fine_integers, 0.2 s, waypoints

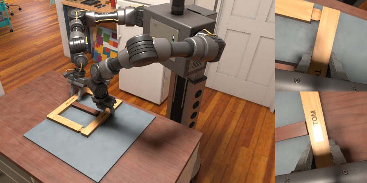R 573 -182 885, 32 16 -93, 43 -90 0, 38. L 482 19 886, -32 -15 -94, -43 90 0, 38. Base. Camera 928 865 1690, -48 -65 -58, -81 58 2
57330,-18188,88495,-29372,-6585,-5417,3765,48191,1947,88595,6144,-27193,1066,3765,0,0,0

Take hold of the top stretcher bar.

57324,-18187,88491,-29364,-6610,-5448,2766,48457,1249,88570,6263,-27240,1100,2765,20,0,2
